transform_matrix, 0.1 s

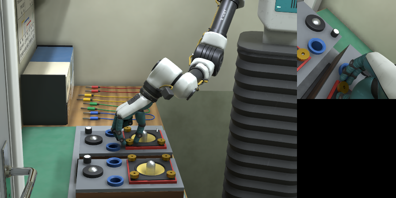R 562 -423 132, 0 0 -100, 44 -90 0, 21, tips 15 28 125, 24 64 125, 6 64 125, -10 41 58, -22 41 53. Base. Camera 1743 -95 697, -92 -21 -34, -24 97 4
matrix: 0.899 0.439 -0.003 0.562 0.439 -0.899 0.003 -0.423 -0.001 -0.005 -1.000 0.132; gripper: 0.021; thumb: 0.015 0.028 0.125; index: 0.024 0.064 0.125; middle: 0.006 0.064 0.125; ring: -0.010 0.041 0.058; little: -0.022 0.041 0.053
base: 0.000 0.000 0.000

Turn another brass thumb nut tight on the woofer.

matrix: 0.599 0.800 0.000 0.561 0.800 -0.599 0.001 -0.423 0.001 -0.001 -1.000 0.131; gripper: 0.028; thumb: 0.015 0.025 0.124; index: 0.024 0.067 0.125; middle: 0.006 0.068 0.125; ring: -0.010 0.039 0.061; little: -0.022 0.041 0.056
